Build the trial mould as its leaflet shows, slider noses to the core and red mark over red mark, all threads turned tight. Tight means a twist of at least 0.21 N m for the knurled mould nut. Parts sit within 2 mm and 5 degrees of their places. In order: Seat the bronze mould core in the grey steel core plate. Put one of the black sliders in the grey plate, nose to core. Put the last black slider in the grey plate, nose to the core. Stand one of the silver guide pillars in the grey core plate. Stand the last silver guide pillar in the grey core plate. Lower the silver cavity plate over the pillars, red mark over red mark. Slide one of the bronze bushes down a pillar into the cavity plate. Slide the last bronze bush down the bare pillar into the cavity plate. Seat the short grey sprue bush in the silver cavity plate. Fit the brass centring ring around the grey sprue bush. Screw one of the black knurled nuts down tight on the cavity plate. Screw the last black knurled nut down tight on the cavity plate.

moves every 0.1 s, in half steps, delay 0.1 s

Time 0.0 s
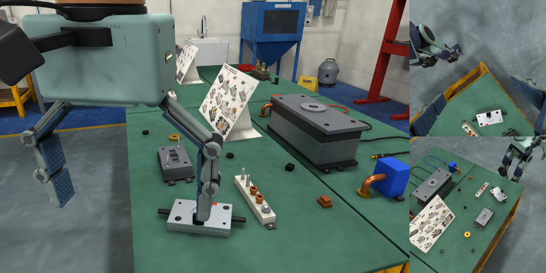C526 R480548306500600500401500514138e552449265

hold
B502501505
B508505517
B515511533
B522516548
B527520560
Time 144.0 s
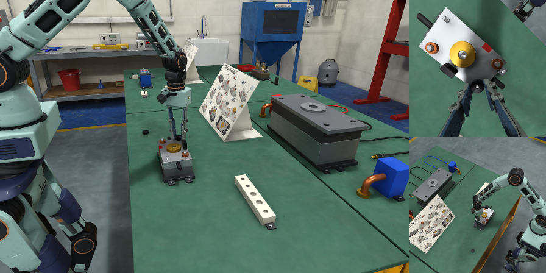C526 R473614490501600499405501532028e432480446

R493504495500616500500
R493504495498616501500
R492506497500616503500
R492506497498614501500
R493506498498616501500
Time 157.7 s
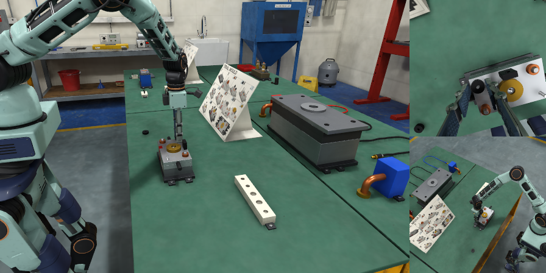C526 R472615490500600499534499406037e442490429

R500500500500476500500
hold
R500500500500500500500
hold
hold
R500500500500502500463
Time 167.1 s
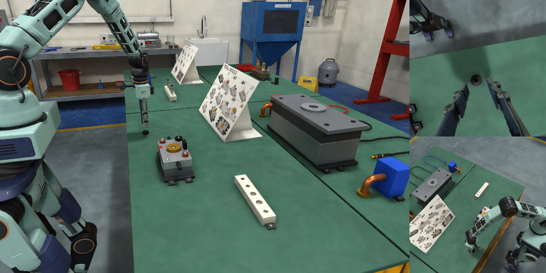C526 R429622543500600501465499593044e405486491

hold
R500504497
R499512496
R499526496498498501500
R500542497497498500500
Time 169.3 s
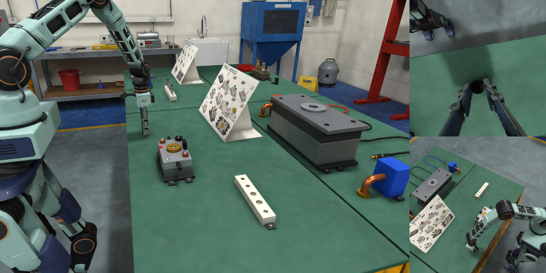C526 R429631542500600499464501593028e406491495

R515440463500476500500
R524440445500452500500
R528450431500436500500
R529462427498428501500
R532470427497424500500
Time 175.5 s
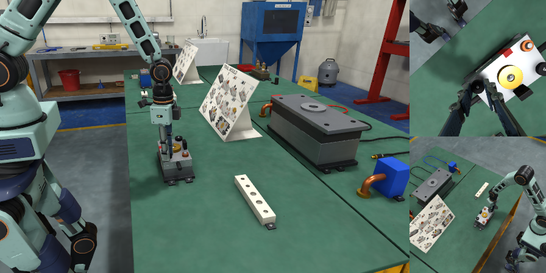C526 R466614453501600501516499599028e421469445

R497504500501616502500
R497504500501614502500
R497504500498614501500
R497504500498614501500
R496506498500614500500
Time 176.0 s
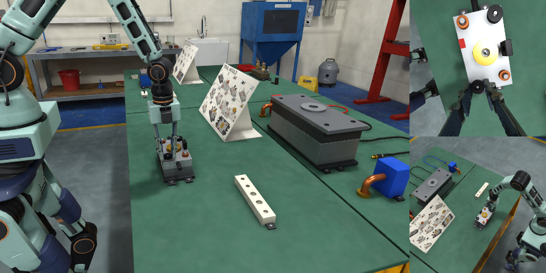C526 R466614453501600500598499521028e418470457

R496506498500614500500
R496506498498612501500e493516541
R496506498498614501500
R497506497500614503500
R497506497500614503500
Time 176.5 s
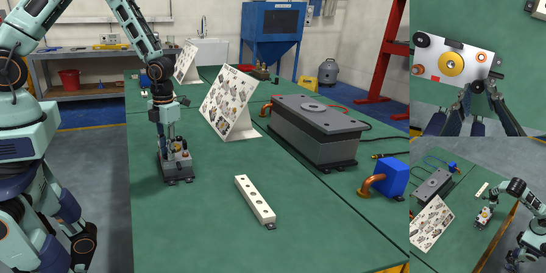C526 R466614453501600499564498424028e415473468

R497506497498608501500
R497506497498568501500
R497506497498522501500
hold
hold
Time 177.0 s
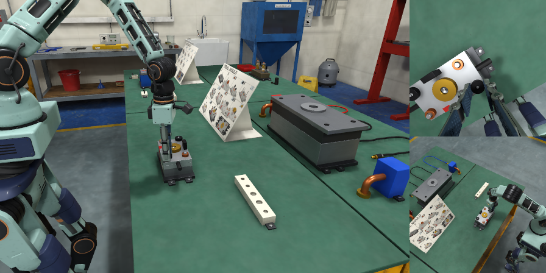C526 R466614453501600499496499400028e413478476

R500500500500500500500
hold
hold
hold
R499502498498486501510
R497504497498468501509
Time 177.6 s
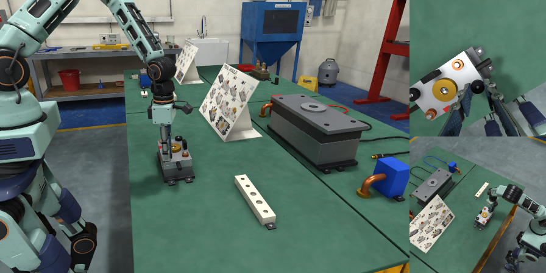C526 R466614453500600499497499400028e413477476

R497504497498434501500
R499502498500402500500
R500500500500390500500
R500498500501386502500
R501498502501382502500
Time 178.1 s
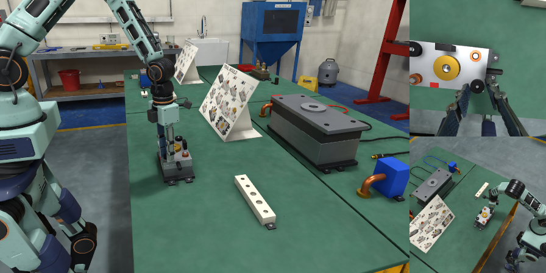C526 R466615453501600498569498427037e415474469

R501498502500384500500
R500498500500384500500
R500498500501386502500
R500500500501384502500
R500500500502386499500
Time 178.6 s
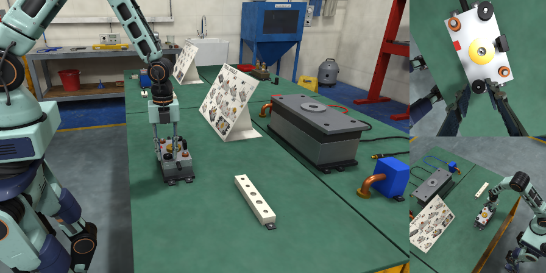C526 R466614453501600499596500528037e418470457

R501498502502384499500
R501498502500384500500
R500500500500386500500
R500500500500386500500
R500500500500386500500
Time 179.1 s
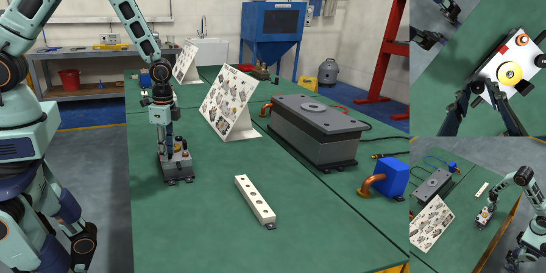C526 R466614453501600500519500598037e421469445

R500500500500384500500
R498500501500384500500
R500500500500384500500
R500500500500386500500
R500500500500384500500
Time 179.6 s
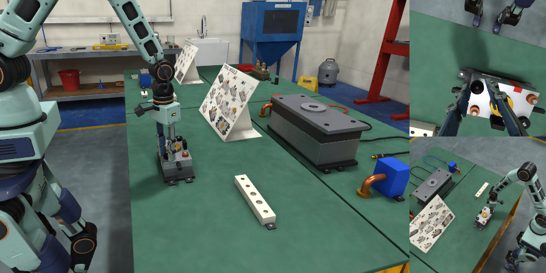C526 R466614453500600500421500562037e424469435

R500500500500384500500
R500500500500386500500
R500500500500386500500
R500500500500386500500
R500498500500386500500
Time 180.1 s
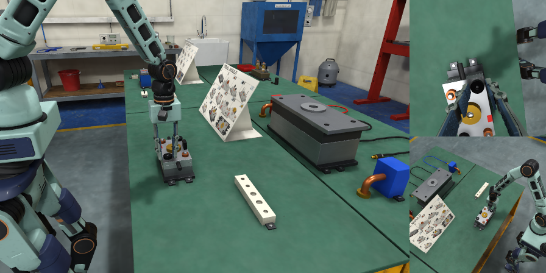C526 R466614453499600499405499468037e426472424

R500500500500384500500
R500500500500384500500
R498500501502386499500
R500500500502384499500
R499500498500392500500
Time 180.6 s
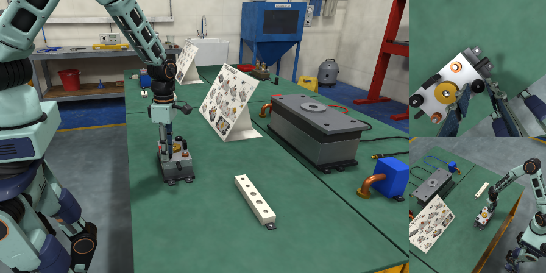C526 R466614453500600499496499400037e429476413

R500500500500434500500
R501500502500476500500
hold
R500500500
R499500498500502500463
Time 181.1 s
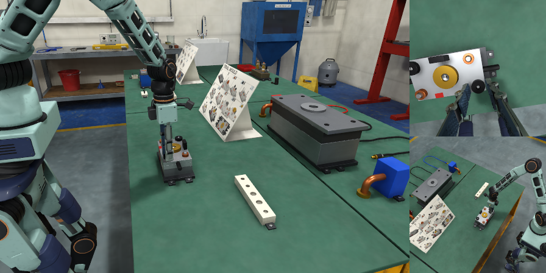C526 R466614453500600498536498407037e430479407

hold
R500500500500506500500
R500500503500514500500
R500500503500526500500
R500500503502560499500
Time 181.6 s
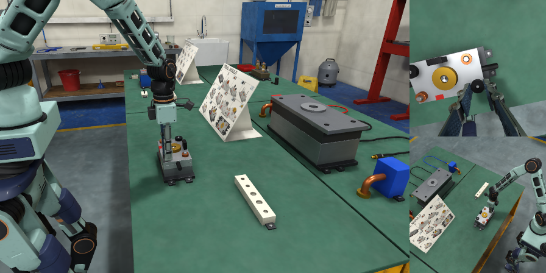C526 R466614453500600498531498405029e430479408

R498502501502596499500
R498502501500612500500
R500502500500614500500
R500502500500616500500
R500502500500616500500
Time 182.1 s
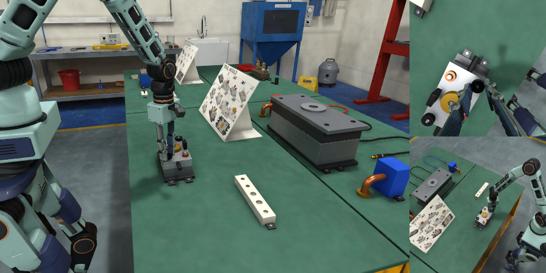C526 R466614453500600498440499420028e428474417

R500502500500616500500
R499502498500616500500
R497504500499616498500
R497504500499616498500
R497504500500616500500
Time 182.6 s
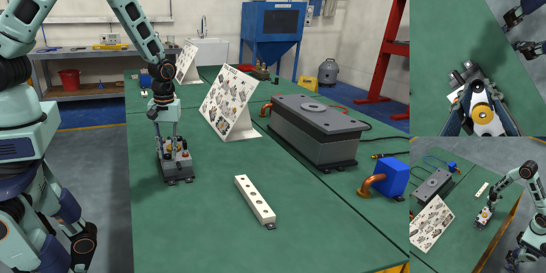C526 R466614453500600499402500518028e425471429

R496504498500614500500
R496504498500614500500
R496504498498614501500
R496504498498614501500
R496504498500614500500
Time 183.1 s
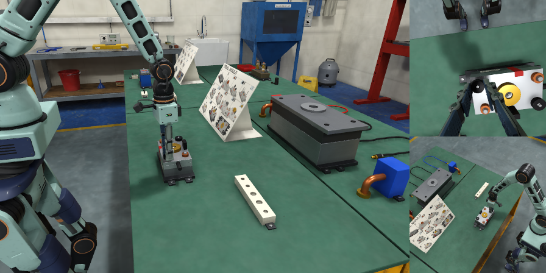C526 R466614453500600499470501595028e422469440

R496504498500616500500
R494504500500614500500e495504534
R494506500500614500500
R494506500500614500500
R496506498500616500500
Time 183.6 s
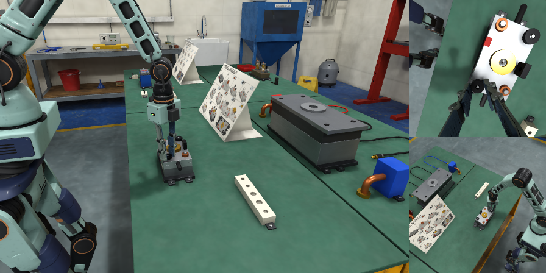C526 R466614453501600499571500570028e420469450

R496506498500616500500
R496506498500614500500
R496506498500616500500
R496506498499614498500
R496506498499618498500
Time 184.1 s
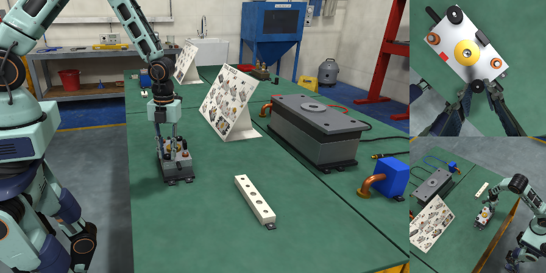C526 R466614453500600499595500469028e417471461

R496506498497616500500
R496506498498616501500
R497506497500616500500
R497506497497610500500
R497506497498566501500
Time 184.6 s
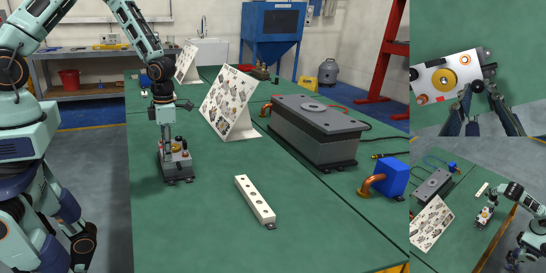C526 R466614453501600499517499401028e414476473

R497506497498524501500
hold
hold
R500500500500500500500
hold
hold
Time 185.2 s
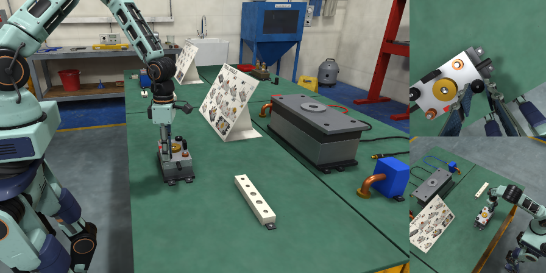C526 R466614453501600499496499400028e413477476

hold
R499504498498486501510
R497506497498468501508
R497506497500434500500
R500502497500402500500
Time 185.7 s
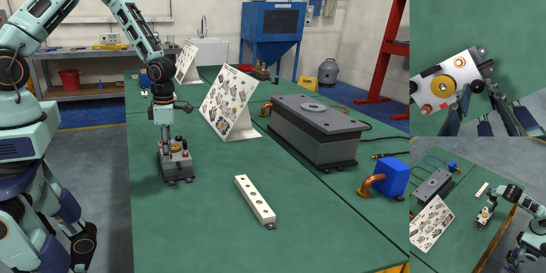C526 R466614453500600499513499401037e413477476

R502500499500388500500
R501500502501386502500
R501500502501384502500
R500500500503384500500
R500498500503384500500
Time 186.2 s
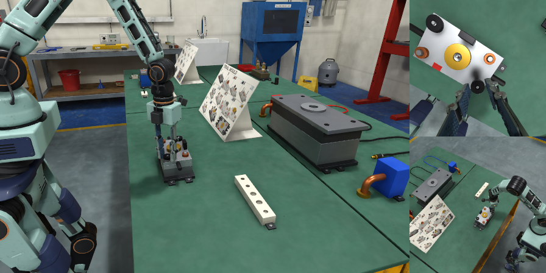C526 R466615453500600499593500464037e417473464

R500498500500386500500
R501500502500384500500
R500502500503384500500
R500500500503384500500
R500498500502386499500
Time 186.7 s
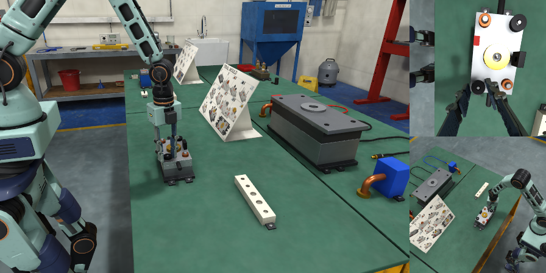C526 R466615452500600501575500567037e420470452

R501500502500384500500
R500500500500384500500
R500500500500386500500
R500500500502386499500
R498500501502384499500
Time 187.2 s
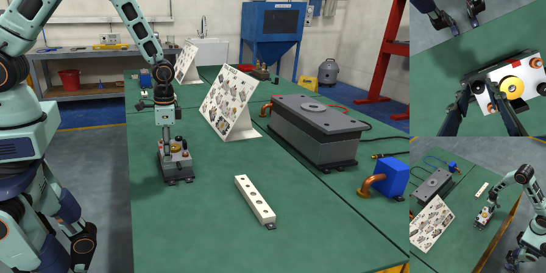C526 R466615453499600500475500597037e423470441

R500500500500384500500
R500500500500386500500
R500500500500386500500
R500500500500386500500
R500500500502386499500
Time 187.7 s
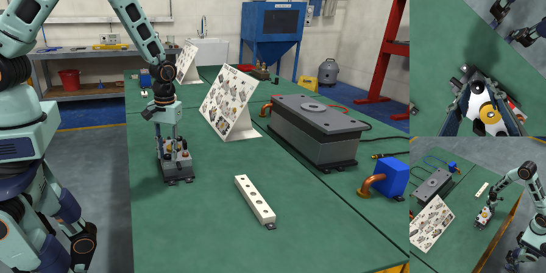C526 R466615453499600499402499522037e425471431

R500500500502384499500
R500500500500384500500
R500500500500386500500
R500500500500386500500
R500500500502386499500
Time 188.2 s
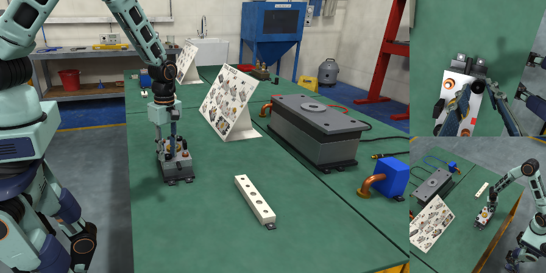C526 R466615453499600499436499423037e428474420

R498500501502384499500
R500500500502382499500
R500500500500392500500
R502500499500434500500
hold
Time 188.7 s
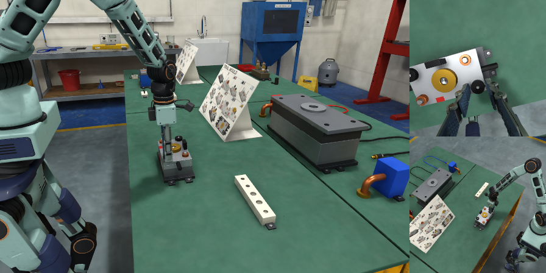C526 R466615453500600499533499406037e430479408

hold
R498500501
hold
R500500500500500500500
R500500500500500500463
R500500500500502500500
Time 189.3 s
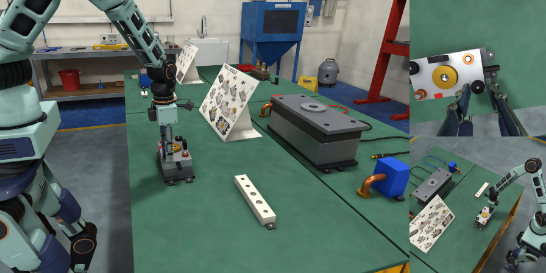C526 R466615453500600499537499407036e430479407

R500500500500510500500
R500500500500518500500
R500500500500542500500
R500500500500580500500
R500500500500608500500
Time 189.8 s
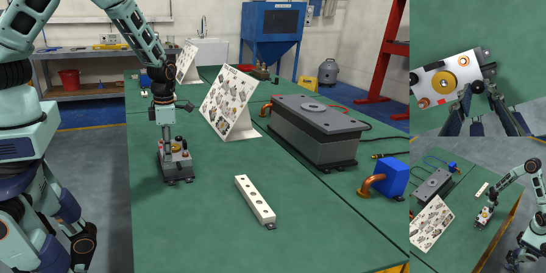C526 R466615453500600499512499401029e430478409

R500500500500614500500
R498502501500618500500
R498502501501618502500
R500502500501616502500
R500502500500614500500
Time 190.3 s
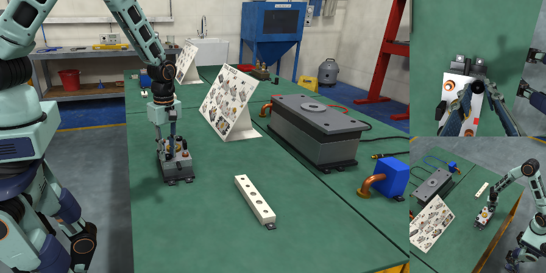C526 R466615453500600500418500443029e427473421

R498502501500616500500
R498502501500614500500
R500502500500616500500
R500502500498616501500
R500504500498614501500
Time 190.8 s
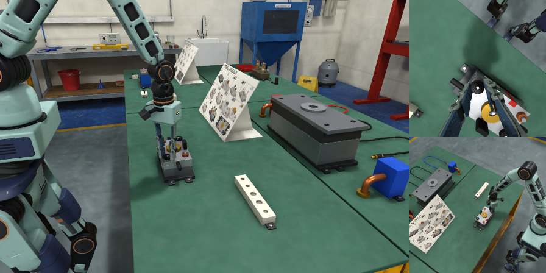C526 R466615453501600500412501548029e425470432

R500504500500616500500
R499504498500618500500
R499504498501614502500
R499504498501614502500
R499504498500614500500
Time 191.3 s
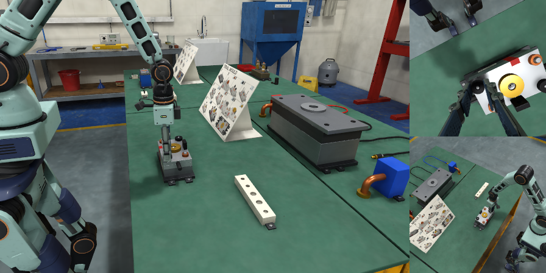C526 R466615453500600499492501600029e422469443

R499504498500614500500
R499504498500616500500
R499504498500616500500
R497504497500616500500e495508534
R499506496500616500500
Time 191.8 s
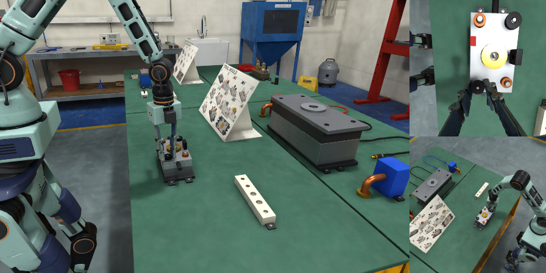C526 R466614453500600500590500544029e419470454

R499506496500616500500
R497506497498616501500
R497506497498616501500
R497506497498616501500
R496506495498616501500
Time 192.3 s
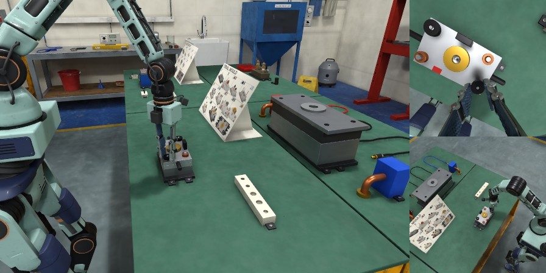C526 R466614453501600500586500449029e417473465

R496506495498618501500
R496506495498616501500
R498506494498590501500
R498506494498544501500
hold
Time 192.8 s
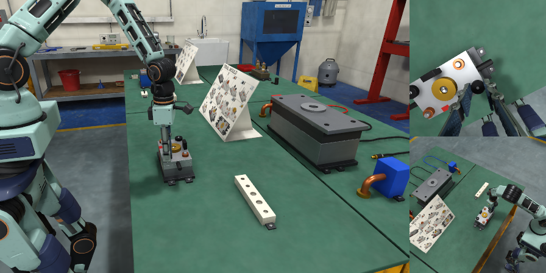C526 R466614453501600500498500400029e414478476

hold
R500500500500500500500
hold
hold
hold
R499504496498486501510
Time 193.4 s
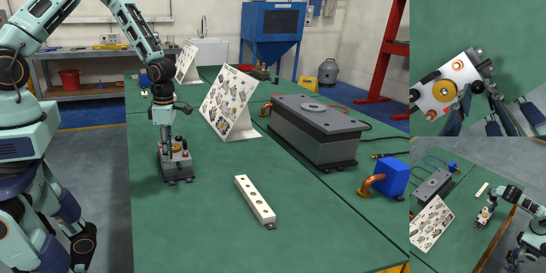C526 R466614453501600500495500400029e413478477

R498506494498468501508
R497504497500434500500
R497500500501402502500
R500500500500386500500
R501500502500382500500
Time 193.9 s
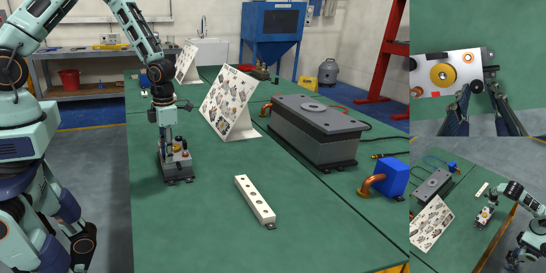C526 R466615452500600499551499414037e415476472

R498498501500384500500
R500498500501386502500
R500500500501384502500
R500500500502384499500
R498500501502386499500
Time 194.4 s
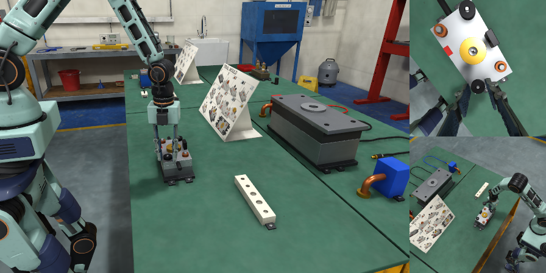C526 R466615453500600500600500507037e419472460

R500498500500384500500
R501500502501384502500
R501500502501384502500
R500500500500384500500
R500498500500384500500
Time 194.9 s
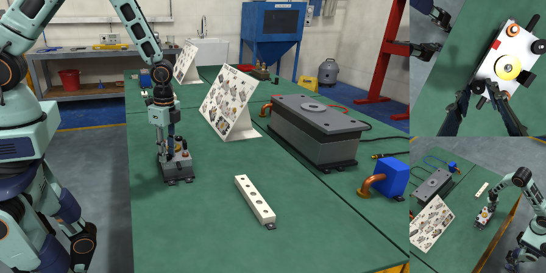C526 R466615453499600500539500592037e422470448

R500498500500386500500
R500500500503384500500
R498500501501386502500
R500500500500386500500
R500500500502386499500
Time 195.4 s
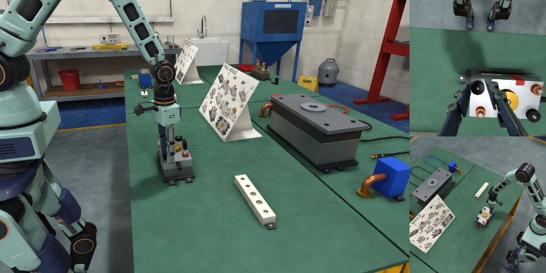C526 R466615453499600499436500577037e424470438

R499500498502384499500
R500500500500384500500
R498500501500384500500
R500500500500386500500
R500500500500386500500
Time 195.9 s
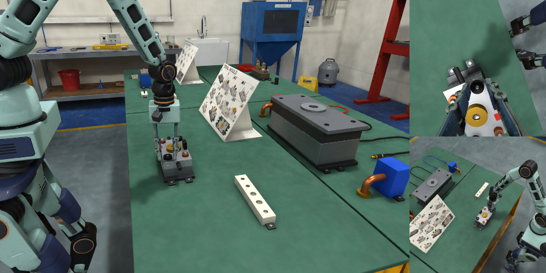C526 R466615453499600499403499477037e426471427

R501500502502386499500
R500500500502386499500
R500500500500384500500
R500500500500384500500
R500500500500384500500
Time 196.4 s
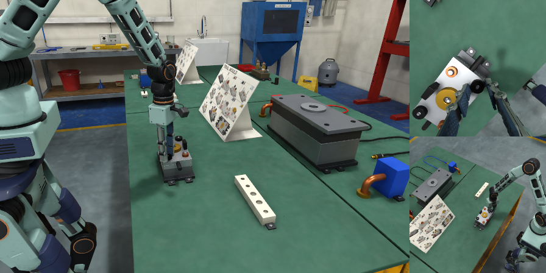C526 R466615453500600498475498403037e429475416

R499500498500390500500
R500500500502432499500
hold
R500500500500498500500
hold
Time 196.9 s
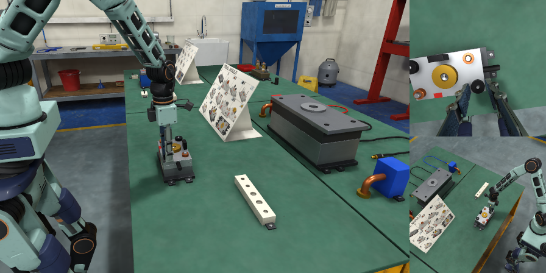C526 R466615453501600499538499407037e430479408

R500500500500500500463
R500500500500502500500
R500500500500506500500
R500500500500514500500
R500500500500526500500
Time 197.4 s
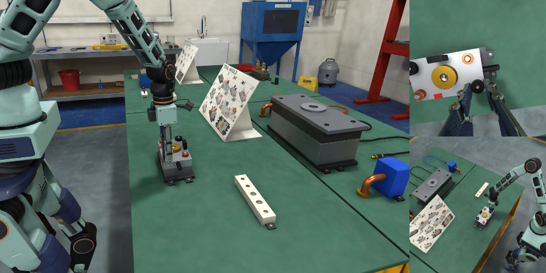C526 R466615452501600499535499406029e430479408

R500500500501558502500
R500500500501592502500
R500500500500608500500
R500500500500612500500
R500502500500612500500
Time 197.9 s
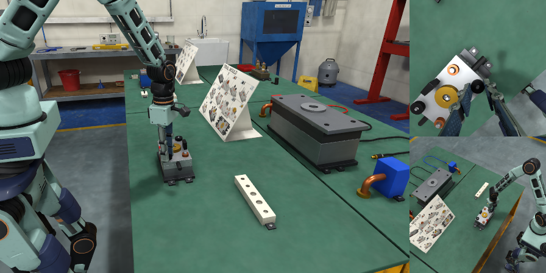C526 R466615453500600499464499407028e429475415

R500502500500612500500
R499502498500612500500
R499502498500610500500
R499502498500610500500
R499502498500610500500
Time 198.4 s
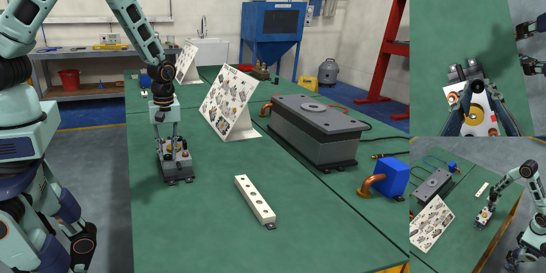C526 R466615453500600499401500486028e426471426

R499502498498608501500
R497502497498608501500
R497502497498612501500
R497504497500612500500
R497504497500612500500
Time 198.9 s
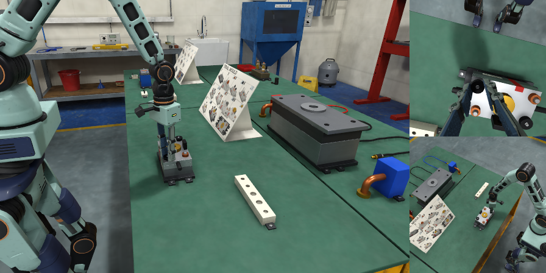C526 R466615453501600499430501572028e424470437

R496504498498610501500
R496504498500610503500
R496504498500612503500
R496504498500612500500
R496504498500610500500
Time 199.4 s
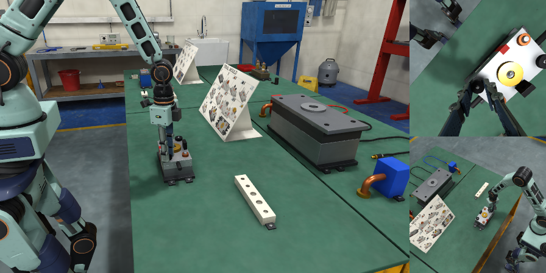C526 R466615453500600500538500592028e422470447

R496504498498608501500
R496504498498612501500
R496504498500612500500
R496504498500608500500
R496504498498612501500
